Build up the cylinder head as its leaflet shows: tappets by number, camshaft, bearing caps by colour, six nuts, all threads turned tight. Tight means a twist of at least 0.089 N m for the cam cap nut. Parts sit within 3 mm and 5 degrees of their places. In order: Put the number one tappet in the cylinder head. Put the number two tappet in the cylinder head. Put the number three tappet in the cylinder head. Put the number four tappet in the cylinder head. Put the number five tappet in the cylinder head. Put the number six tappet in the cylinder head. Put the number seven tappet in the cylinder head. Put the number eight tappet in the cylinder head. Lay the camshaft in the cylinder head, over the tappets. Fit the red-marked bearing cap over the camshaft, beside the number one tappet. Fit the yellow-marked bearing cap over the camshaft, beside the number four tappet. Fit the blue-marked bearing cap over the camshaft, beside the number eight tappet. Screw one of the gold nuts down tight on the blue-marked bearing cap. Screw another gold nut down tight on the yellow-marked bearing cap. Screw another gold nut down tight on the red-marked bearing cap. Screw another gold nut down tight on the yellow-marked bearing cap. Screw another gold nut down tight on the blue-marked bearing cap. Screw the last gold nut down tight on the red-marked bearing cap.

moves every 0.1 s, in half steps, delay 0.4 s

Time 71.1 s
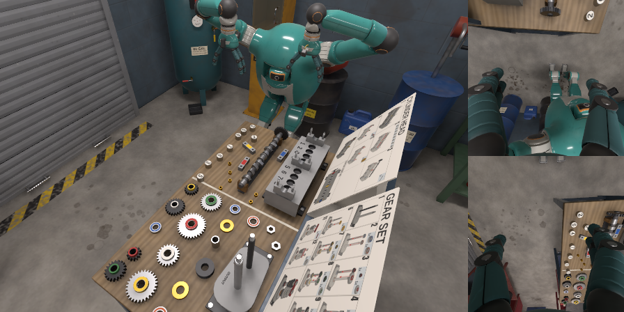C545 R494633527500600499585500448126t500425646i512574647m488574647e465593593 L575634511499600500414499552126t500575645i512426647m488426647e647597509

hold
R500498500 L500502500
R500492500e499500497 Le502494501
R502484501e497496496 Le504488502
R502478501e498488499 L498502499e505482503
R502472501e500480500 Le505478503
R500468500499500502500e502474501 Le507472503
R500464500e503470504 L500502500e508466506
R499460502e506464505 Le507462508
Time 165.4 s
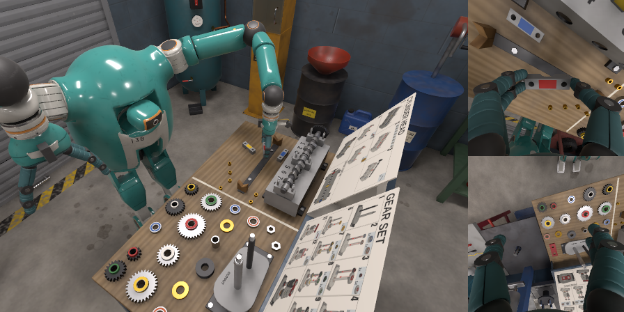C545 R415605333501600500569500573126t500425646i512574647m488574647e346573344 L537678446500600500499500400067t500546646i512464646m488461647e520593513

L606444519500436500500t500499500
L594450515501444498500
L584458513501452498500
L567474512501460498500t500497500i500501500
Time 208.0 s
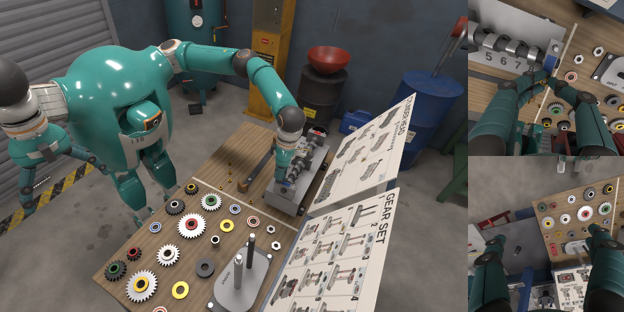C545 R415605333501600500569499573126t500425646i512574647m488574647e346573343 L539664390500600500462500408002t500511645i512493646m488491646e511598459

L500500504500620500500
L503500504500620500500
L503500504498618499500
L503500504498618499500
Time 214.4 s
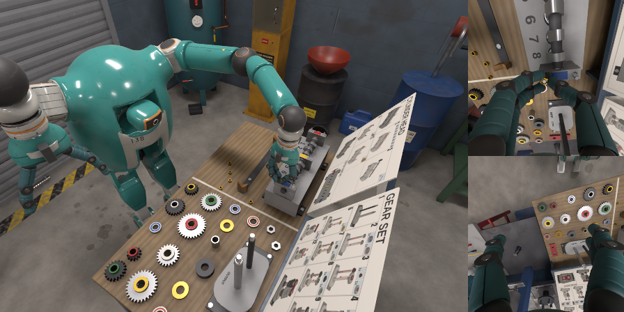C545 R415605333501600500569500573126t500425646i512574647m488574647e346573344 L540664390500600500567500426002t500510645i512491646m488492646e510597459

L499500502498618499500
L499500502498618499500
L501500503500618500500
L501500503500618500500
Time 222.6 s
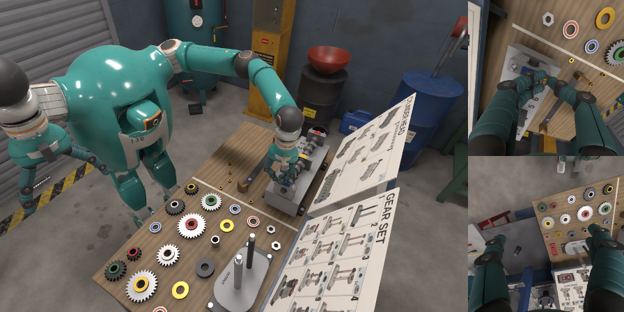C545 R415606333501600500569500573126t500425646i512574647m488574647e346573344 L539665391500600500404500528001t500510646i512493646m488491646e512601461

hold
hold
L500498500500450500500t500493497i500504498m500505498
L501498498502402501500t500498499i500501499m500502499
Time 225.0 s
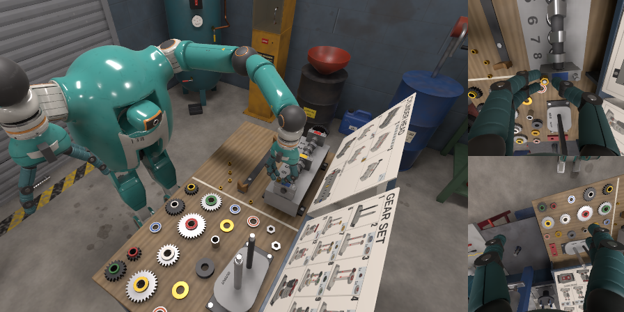C545 R415606333501600500569500573126t500425646i512574647m488574647e346573343 L540664391500600500583500444016t500518645i512484647m488484646e510596459

L497502501500386500500
L499504502500386500500
L499502502502386501500e494486495
L497502501502394501500
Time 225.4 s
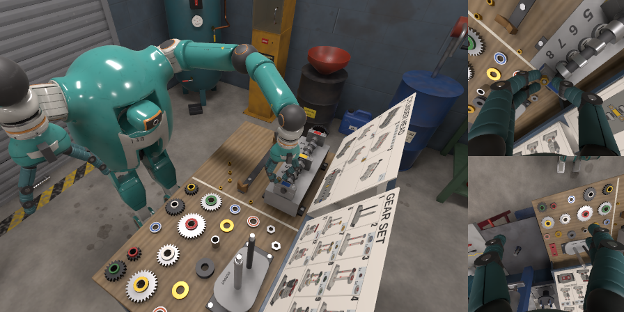C545 R415605333501600500569500573126t500425646i512574647m488574647e346573343 L540664391500600500596500527016t500518645i512484647m488484646e510594459

L498500499500434500500
L500500500500476500500
L500500500
hold
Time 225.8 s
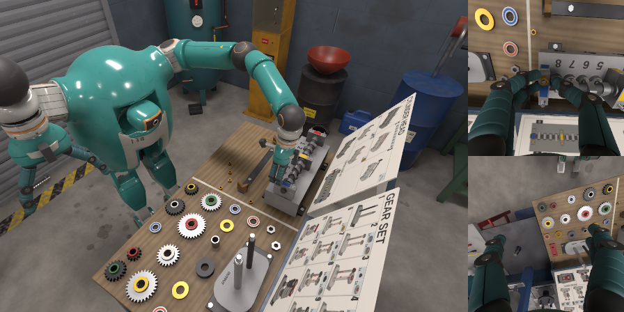C545 R415606333501600500569500573126t500425646i512574647m488574647e346573343 L540664392500600500543500590016t500518645i512484647m488484646e509592459

hold
hold
L492500498500484500500t500495500i500505500m500505500
L488500497500468500500
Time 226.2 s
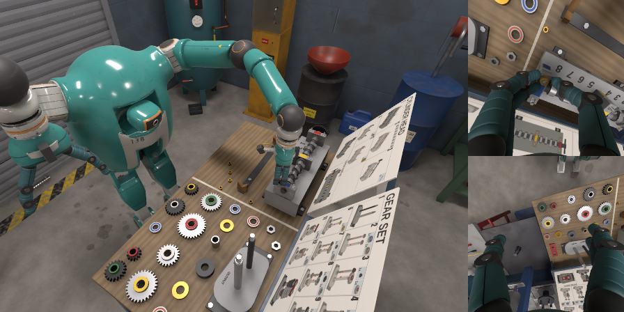C545 R415605333501600500569500573126t500425646i512574647m488574647e346573343 L540664392500600500514500599016t500518645i512484647m488484646e509591458

L492498498500466500500t500495500i500506500m500505500
L496500498502472501500t500495500i500506500m500500499
Lt500501500i500506500
L499502502500500500500t500501500i500506500
Lt500496498i500502498m500505499
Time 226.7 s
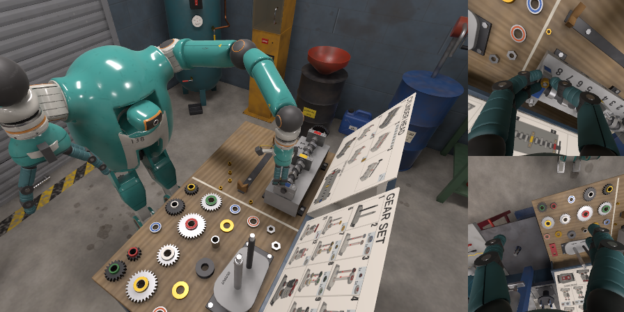C545 R415605333501600500569500573126t500425646i512574647m488574647e346573343 L538664391500600499503501600010t500514645i512487647m488487647e509590458

L500500500500510500500t500491496i500503497m500508498
L501500503500548500500t500491497i500503498
L502500505498588499500t500495499i500499500m500505499
L502498505498606499500t500496499i500499501
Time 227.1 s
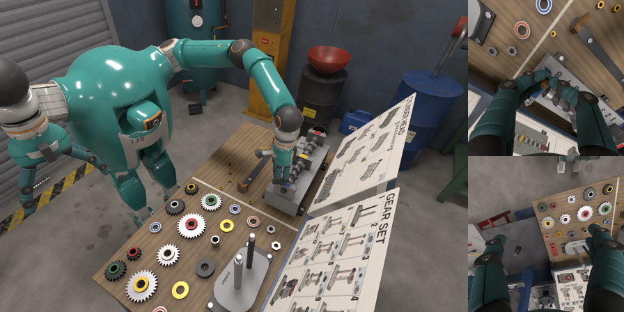C545 R415606333501600500569500573126t500425646i512574647m488574647e346573343 L538664391500600500491500600007t500513646i512494647m488486646e508590458

L503498504500610500500t500495498i500499500m500507498
L505500504500612500500t500494497i500501499m500508497
L505500503498612499500t500493497i500502499m500508497
L505500503498610499500t500492497i500503499m500509497
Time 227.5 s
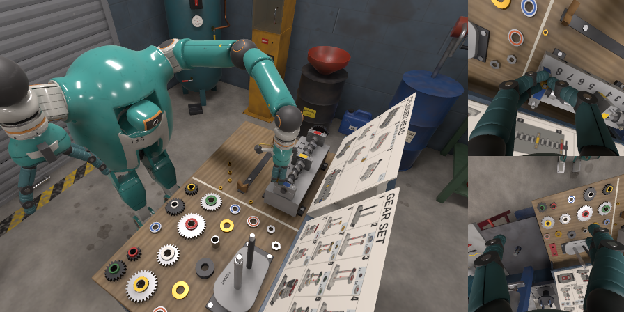C545 R415605333501600500569500573126t500425646i512574647m488574647e346573343 L538664392500600500526500597001t500510645i512496645m488487647e509591459

L506498501500610500500t500491496i500503499m500510496
L505498498500612500500
L505500498500610500500t500491496i500502499m500511496
L504498497500612500500e496506494
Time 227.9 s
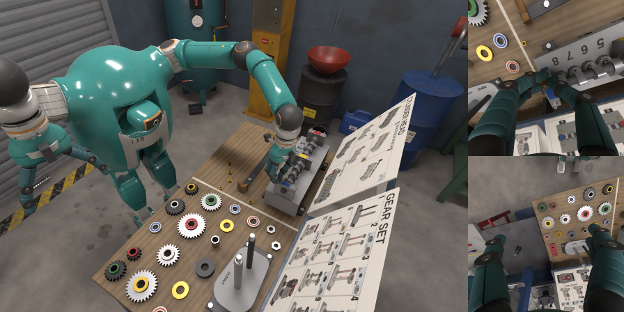C545 R415605333501600500569500573126t500425646i512574647m488574647e346573343 L539664393500600500589500545001t500510645i512496644m488487647e511593461

L504498497498610499500
L503500495498612499500
L503500495500612500500
L500498496500610500500
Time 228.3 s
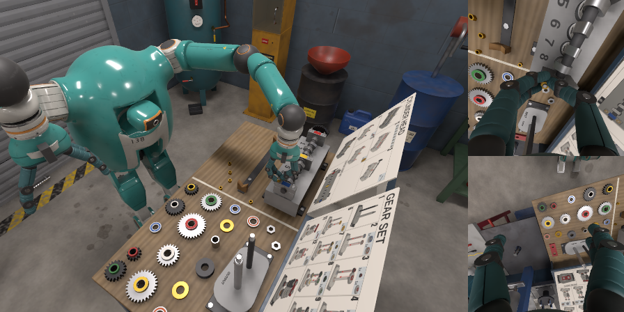C545 R415605333501600500569500573126t500425646i512574647m488574647e346573343 L540665393500600500593500464000t500510645i512499644m488487647e512596461

L498498495500610500500
L498498495499612502500
L497498496497612501500
L495498497498612499500
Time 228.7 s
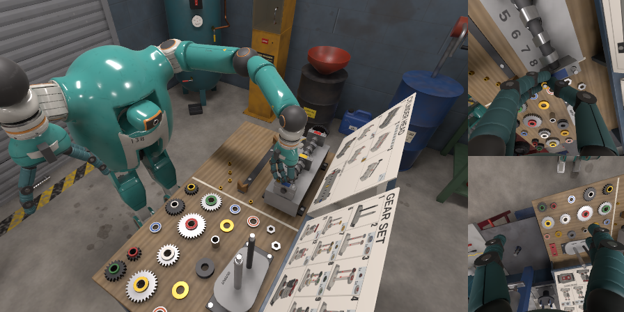C545 R415605333501600500569500573126t500425646i512574647m488574647e346573344 L541664391500600500536500407000t500510645i512499643m488488647e511598459

L495498497498612499500
L494500499500610500500
L496498500500610500500
L495498502500604500500e501496503
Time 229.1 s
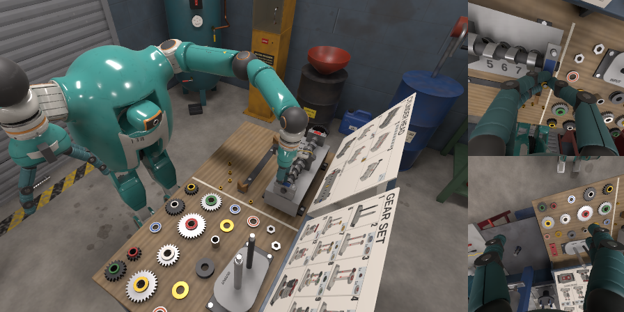C545 R415606333501600500569500573126t500425646i512574647m488574647e346573344 L541664390500600500455500411000t500510645i512499643m488488647e511600458

L496498503498596499500
L496498503498584499500
L498498504500570500500
L498498504500542500500
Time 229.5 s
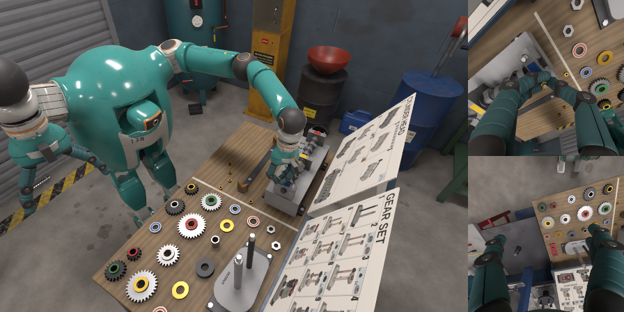C545 R415605333501600500569500573126t500425646i512574647m488574647e346573344 L540665389500600500403500474000t500510645i512499643m488488647e511601458

L501498503500516500500
hold
hold
Lt500494498i500501500m500508497
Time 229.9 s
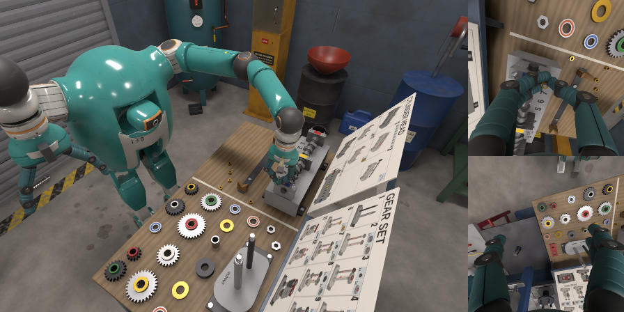C545 R415605333501600500569499573126t500425646i512574647m488574647e346573343 L538664389500600500407500537000t500510645i512499643m488488647e511601459

Lt500498499m500503499
L502498501t500501500i500499500m500499500
Lt500502500i500497500m500498500
Lt500503500i500496500m500497500
Lt500503499i500495500m500496499
Lt500505500i500490502
Li500490503m500499500
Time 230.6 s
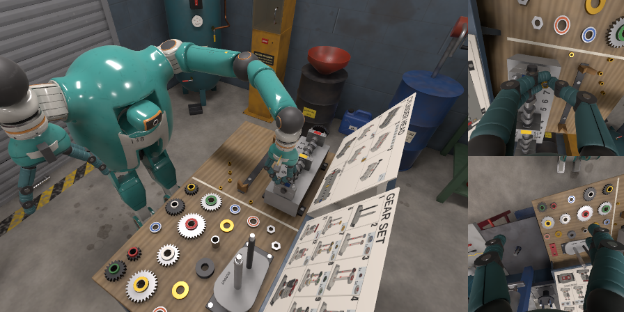C545 R415605333501600500569499573126t500425646i512574647m488574647e346573343 L538664390500600500410500543001t500511646i512499644m488487647e511601459

Li500491502
Lt500501500i500495501
hold
L500498500
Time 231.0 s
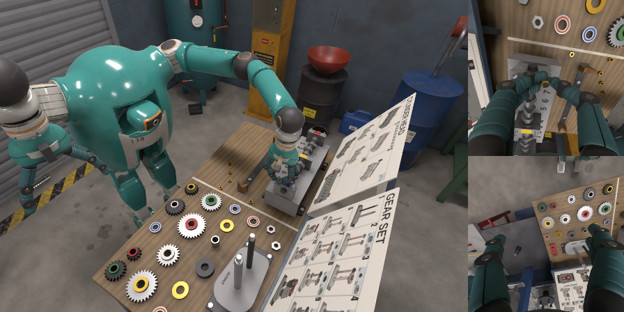C545 R415606333501600500569500573126t500425646i512574647m488574647e346573343 L539664390500600500410500543010t500515645i512493644m488483647e511601459

L500496500500492500500i500499501
L503494499500454500500
L505492498500412500500i500499500
L505494498500394500500
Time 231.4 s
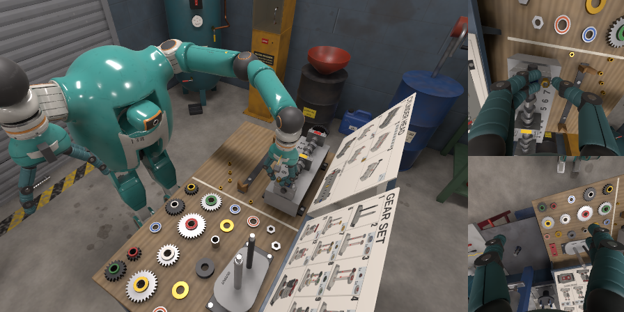C545 R415606333501600500569500573126t500425646i512574647m488574647e346573343 L539664390500600500410500543017t500518646i512485646m488483647e511601459

L504498500502388501500
L505500503502388501500
L505500503500390500500
L505500503500390500500
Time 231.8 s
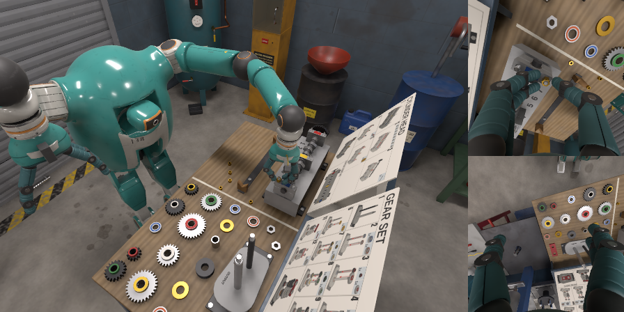C545 R415605333501600500569500573126t500425646i512574647m488574647e346573343 L539663389500600500400500500017t500518645i512484647m488483647e511600459

L505500504502398501500e496490498
L503500504503434499500
hold
L498502499500498500500
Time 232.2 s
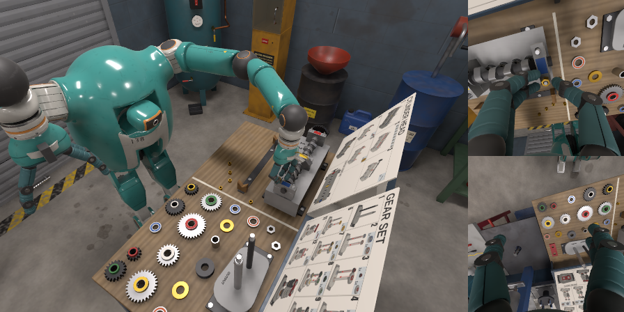C545 R415605333501600500569500573126t500425646i512574647m488574647e346573343 L541663390500600500433500426017t500518645i512483646m488483647e511600458

hold
L500500500500502500500t500496500i500504500m500505500
L500504500498518499500t500495500m500506500
L499510497498532499500t500495500i500504500m500506499
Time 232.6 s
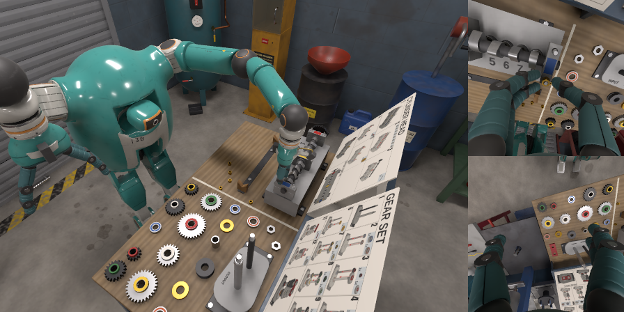C545 R415606333501600500569500573126t500425646i512574647m488574647e346573344 L541663390500600500467501406017t500518645i512483646m488483647e510598458

L499508497500536500500t500495500i500505500m500506499
L497504496500534500500t500500499m500501500
L499502497500520500500t500501500i500505500
Li500505500
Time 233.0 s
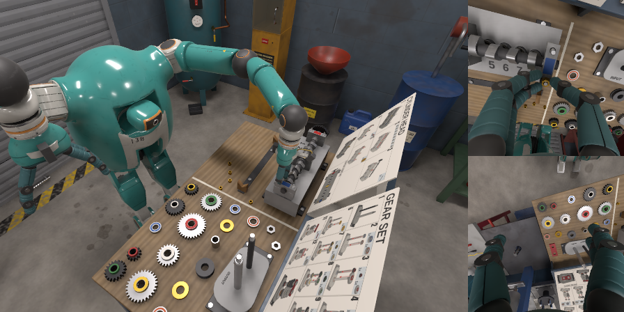C545 R415605333501600500569500573126t500425646i512574647m488574647e346573344 L541664390500600500459500409010t500514646i512486646m488487647e510598458

Li500505500
Lt500497499i500501499m500504498
L500500500t500493497i500503498m500507497
Lt500492497i500503498m500508497
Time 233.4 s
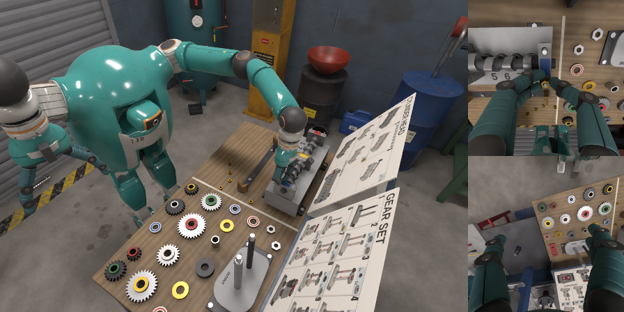C545 R415606333501600500569500573126t500425646i512574647m488574647e346573343 L541664390500600500442500419007t500513645i512491647m488487647e510599458

Lm500508497
hold
L500500500m500509497
hold
hold
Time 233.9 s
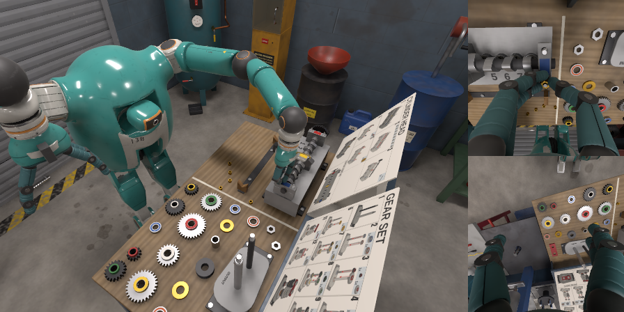C545 R415605333501600500569500573126t500425646i512574647m488574647e346573343 L541664390500600500442500419002t500511645i512496645m488488647e510600458

L500500500500506500500
L498500499500540500500
L496500498500578500500
L495500497500596500500t500493498i500501500m500509497
L495500497499600502500t500495498m500508497
L494500499497602501500
L496500500498602499500t500495497m500510496
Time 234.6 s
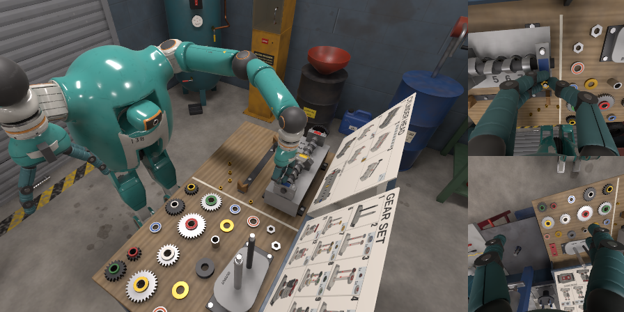C545 R415605333501600500569500573126t500425646i512574647m488574647e346573344 L540664390500600500432500427001t500511645i512497645m488488647e510600458

L496502500498600499500t500492497i500502499m500511496
L495504502500598500500t500490496i500503498m500513495
L496502505500592500500t500490496i500504498m500514495
L497502505500584500500t500489495i500505498m500515494
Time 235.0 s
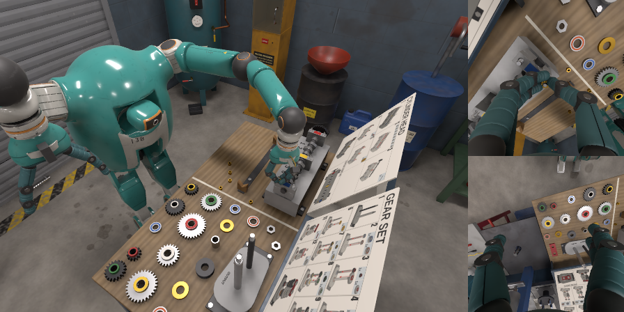C545 R415605333501600500569500573126t500425646i512574647m488574647e346573344 L539664389500600500400500492001t500511645i512498645m488488647e511601458

L499502502500552500500t500488494i500506497m500516492
L498504499i500505498m500514494
Lt500491496m500511496
hold
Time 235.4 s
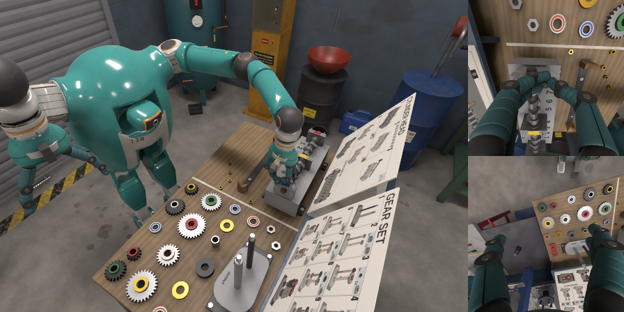C545 R415606333501600500569499573126t500425646i512574647m488574647e346573344 L538664390500600500421500561000t500509644i512499644m488488647e512601460

Lt500493497i500503498m500508497
Lt500498499i500501499m500503499
L498506499t500501500i500499500m500499500
Lt500502500i500498500m500498500
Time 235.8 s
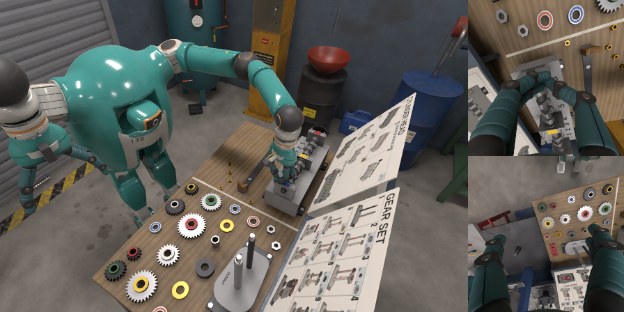C545 R415606333501600500569500573126t500425646i512574647m488574647e346573343 L538663390500600500437500577000t500506643i512498644m488490646e512602460

Lt500504500i500497500m500497500
Lt500505501i500496500m500496500
Lt500510502i500490502m500495500
Lt500511503i500489502m500495500
Lt500510502i500491502
Lt500502501m500499500
Li500497501m500501500
L500498500
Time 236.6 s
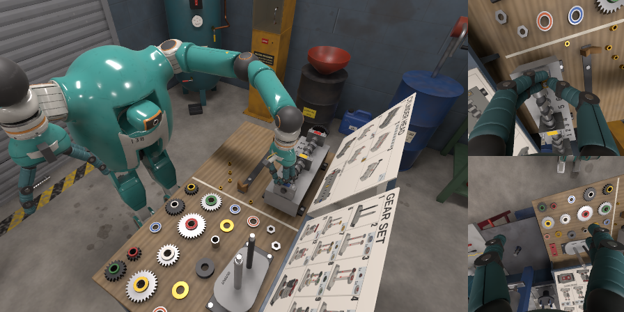C545 R415606333501600500569500573126t500425646i512574647m488574647e346573343 L538664390500600500437500577006t500512643i512493644m488485646e512602460

hold
L500496500
L500494500
hold
